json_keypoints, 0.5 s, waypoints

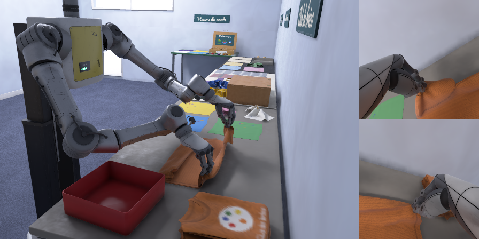R 697 -154 69, 24 0 -97, 84 -51 21, 0, tips 18 45 134, 26 51 135, 9 54 136, -11 51 132. L 715 189 132, 24 0 -97, -97 -9 -23, 0, tips 18 -48 134, 26 -54 135, 8 -55 136, -11 -52 131. Base. Camera 867 -1084 586, -27 90 -33, 95 30 3
{"right": {"points": [667.5, -154.5, 185.4, 688.5, -149.3, 66.9, 705.3, -159.4, 71.1], "thumb": [17.6, 45.0, 134.5], "index": [25.7, 50.9, 134.6], "middle": [8.9, 53.7, 135.7], "ring": [-11.0, 51.4, 131.6]}, "left": {"points": [687.1, 188.9, 248.9, 705.7, 187.7, 129.9, 725.1, 189.5, 134.6], "thumb": [18.1, -48.2, 134.3], "index": [26.4, -53.5, 135.5], "middle": [7.6, -54.9, 136.5], "ring": [-11.0, -51.5, 131.3]}, "base": [0.0, 0.0, 0.000]}

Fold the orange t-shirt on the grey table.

{"right": {"points": [639.1, -154.5, 185.9, 669.5, -150.1, 69.5, 685.8, -160.2, 75.1], "thumb": [21.6, 78.0, 117.5], "index": [19.9, 34.3, 126.1], "middle": [5.8, 42.2, 129.5], "ring": [-11.0, 52.0, 131.5]}, "left": {"points": [633.9, 188.2, 251.9, 660.1, 187.3, 134.3, 679.1, 189.2, 140.3], "thumb": [22.1, -80.7, 117.8], "index": [20.1, -35.9, 127.0], "middle": [5.4, -41.4, 129.4], "ring": [-11.1, -51.5, 131.3]}, "base": [0.0, 0.1, 0.000]}
